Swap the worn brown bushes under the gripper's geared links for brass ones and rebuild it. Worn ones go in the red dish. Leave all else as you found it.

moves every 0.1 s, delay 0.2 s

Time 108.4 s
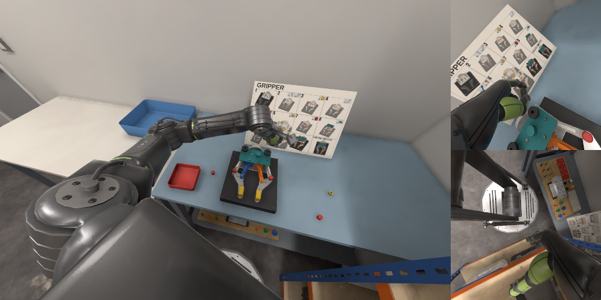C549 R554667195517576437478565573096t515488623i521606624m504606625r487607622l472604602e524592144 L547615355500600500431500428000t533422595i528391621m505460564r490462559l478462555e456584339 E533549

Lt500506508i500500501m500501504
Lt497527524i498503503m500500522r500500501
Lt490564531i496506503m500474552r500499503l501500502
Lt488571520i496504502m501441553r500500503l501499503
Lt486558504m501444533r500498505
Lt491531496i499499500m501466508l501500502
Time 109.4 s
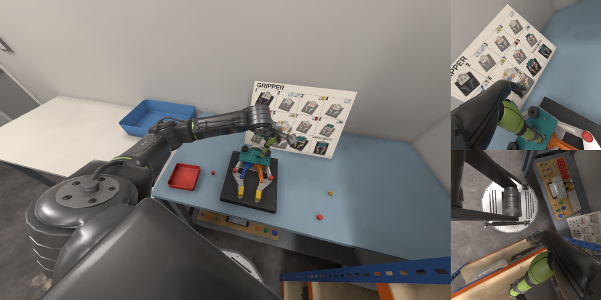C549 R554667195517576437478565573096t515488623i521606624m504606625r487607622l472604602e524592144 L547615355500600500431500428096t516509624i524394624m506400626r490460565l479462559e456584340 E533549

Lt499483501i500512501m500512500
Lt500484501m500512500
Lt500489500i500511500m500512500
Lt500490500i500511500m500512500
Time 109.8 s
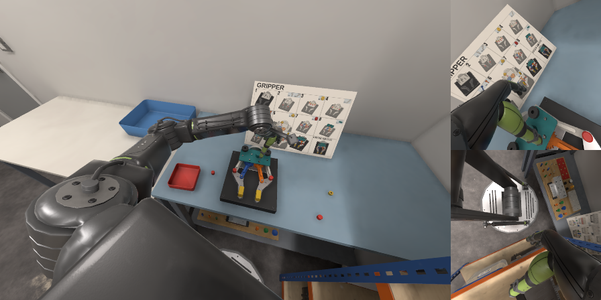C549 R554667195517576437478565573096t515488623i521606624m504606625r487607622l472604602e524592144 L547615355500600500431500428091t515506625i524399626m506400625r490460566l478462559e456584340 E533549

Lt500487500i500512500m500512500
Lt500488500i500511500m500512500
Lt500491500i500511500m500511500
Lt501494499i500504500m500504499r500500499l501499500
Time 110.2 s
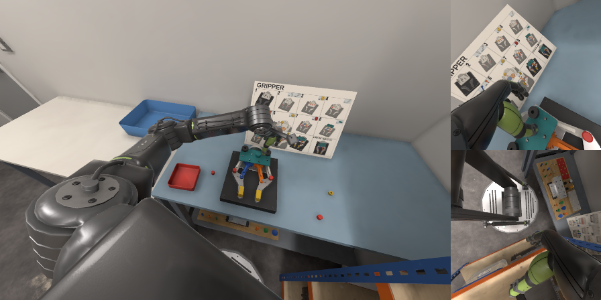C549 R554667195517576437478565573096t515488623i521606624m504606625r487607622l472604602e524592144 L547615355500600500431500428053t515486625i524417626m506418625r490459566l478462559e456584340 E533549

Lt500502500i500502500m500501500r500501500
Lt500493499i500506499m500505499
Lt502475493i499515497m500514496r500500498l500500498
Lt500498500i500502500m500501500r500499500l500501500
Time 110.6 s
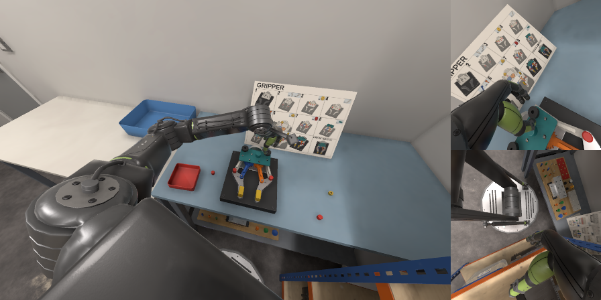C549 R554667195517576437478565573096t515488623i521606624m504606625r487607622l472604602e524592144 L547615355500600500431500428039t515480624i524426625m506426625r490460566l479461559e456584340 E533549

Lt499508502r500500501l500500501
hold
hold
Li500499500
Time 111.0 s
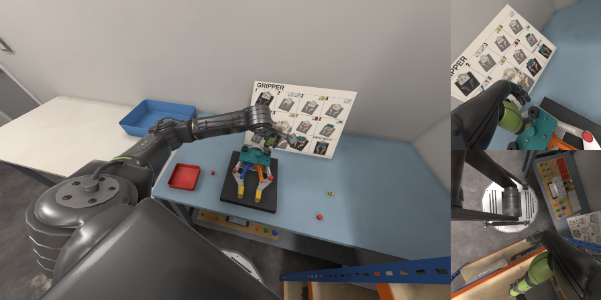C549 R554667195517576437478565573096t515488623i521606624m504606625r487607622l472604602e524592144 L547615355500600500431500428032t515476624i524429625m506428625r490460566l479461559e456584340 E533549

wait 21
L499499499
hold
hold
L500503500
L500507500
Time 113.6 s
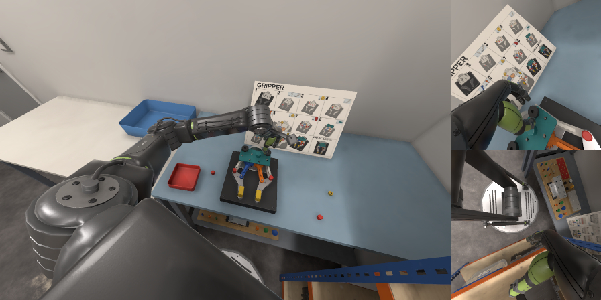C549 R554667195517576437478565573096t515488623i521606624m504606625r487607622l472604602e524592144 L547615355500600500431500428036t515479625i524427625m506427625r490460566l479461560e456584340 E533549

L500509500
L499509500
L499508500
L500506500
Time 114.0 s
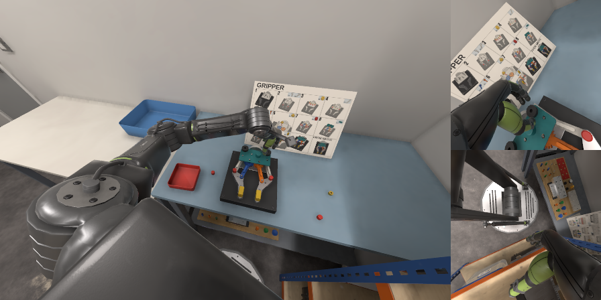C549 R554667195517576437478565573096t515488623i521606624m504606625r487607622l472604602e524592144 L547618355500600500431500428036t515479625i524427625m506427625r490460566l479461560e455586339 E533549

L501504500e499499501
L501503499t500494499i500505500m500504500
hold
Lt500495500i500505500m500504500
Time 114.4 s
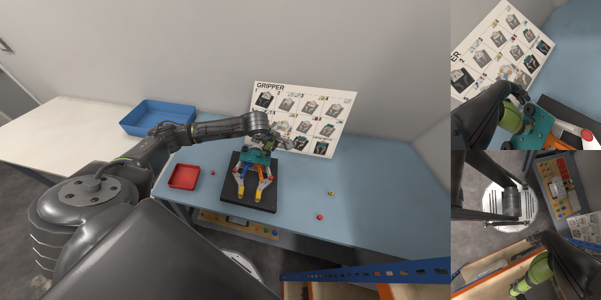C549 R554667195517576437478565573096t515488623i521606624m504606625r487607622l472604602e524592144 L547620355500600500431500428036t515479625i524427625m506427625r490460566l479461560e455586339 E533549

Lt500497500i500505500m500504500
Lt500497500i500505500m500504500
Lt500501500i500501500m500504500
Lt501497499i500502499m500501499
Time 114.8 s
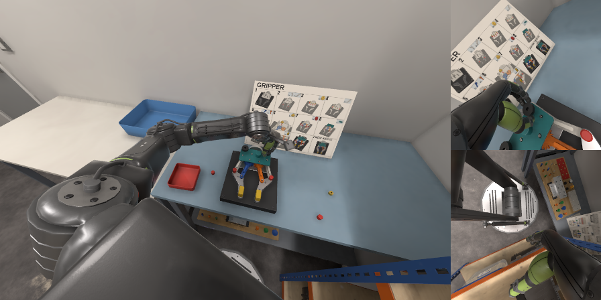C549 R554667195517576437478565573096t515488623i521606624m504606625r487607622l472604602e524592144 L547621355500600500431500428025t515473624i524433625m506432625r490460566l479461560e455586339 E533549

Lt501490498i499505499m500503499r500499498l500500498
Lt502484496i499507498m500505498r500500497
Lr500500497l501500497
L500499500500499500500t501486496i499508498m500507498r500500497
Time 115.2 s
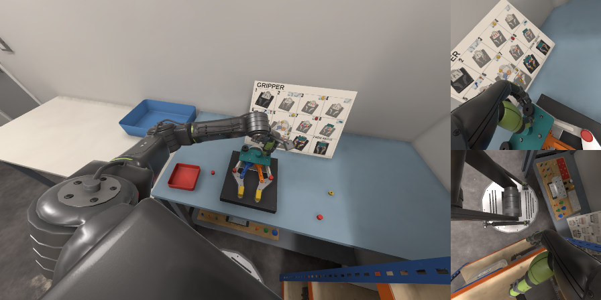C549 R554667195517576437478565573096t515488623i521606624m504606625r487607622l472604602e524592144 L547621355500600500431500428023t515473624i524435625m506434625r490460566l479461559e455586339 E533549

L500499500500490500500t501486496r500500497l501499498
L500499500500480500500m500508497r500500497l501500498
L500499500500473500500t501485496i498509498r500500497l500500498
L500499500500470500500l500500498
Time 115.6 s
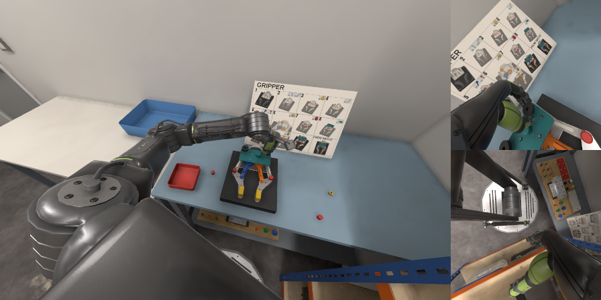C549 R554667195517576437478565573096t515488623i521606624m504606625r487607622l472604602e524592144 L547621355500600500435500424021t515471624i524435625m506434625r490460562l479460556e456586339 E533549

L500499500500471500500r500499497l500500498
L500499500500476501500t501484495i499509497l500499498
L500497500500486501500
L500495500r499499499l500499499e505496501
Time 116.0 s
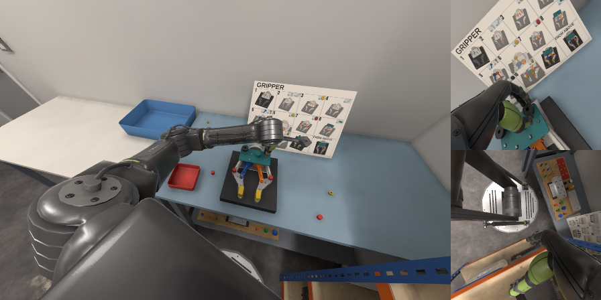C549 R554667195517576437478565573096t515488623i521606624m504606625r487607622l472604602e523592144 L547620355501600500473500404021t515471624i524436626m506434625r490460559l479460553e466590337 E533549

L499496500
hold
Lt502484495r500499499l500499499
hold
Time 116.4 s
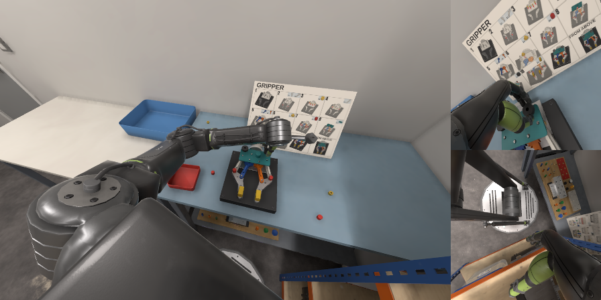C549 R554667195517576437478565573096t515488623i521606624m504606625r487607622l472604602e523592144 L547619355500600500485500401021t514471624i524436625m507434625r490459557l478459552e469589337 E533549

L500498499
L500494498500501500500
L502489494500503500500
L505488484500509500500
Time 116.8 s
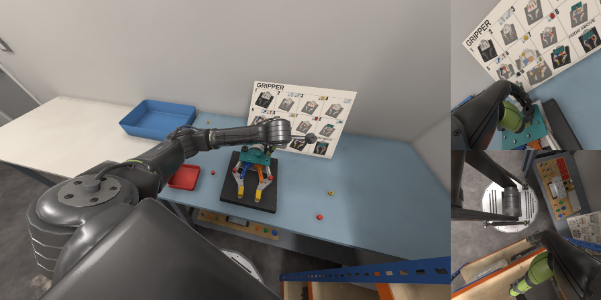C549 R554668195517576437478565573096t515488623i521606624m504606625r487607622l472604602e523592144 L547619355500600500485500401021t514471624i524436625m507434625r490458556l478458551e469589337 E533549

L509490473500516500500
L514494463500522500500
L516497456500526500500
L517499452500529500500e505500499
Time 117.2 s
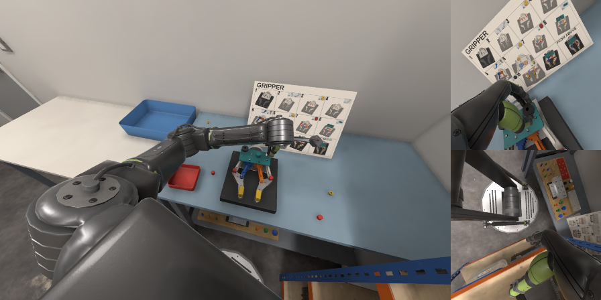C549 R554667195517576437478565573096t515488623i521606624m504606625r487607622l472604602e524592144 L549615348500600500471500404021t514471624i524436625m507434625r490458556l478458551e470588337 E533549

L517499452500529500500e508499499
L518499452499529500500t503484496m499508497r500499500e511501498
L517501453499528500500e512502497
L515508457500526499500
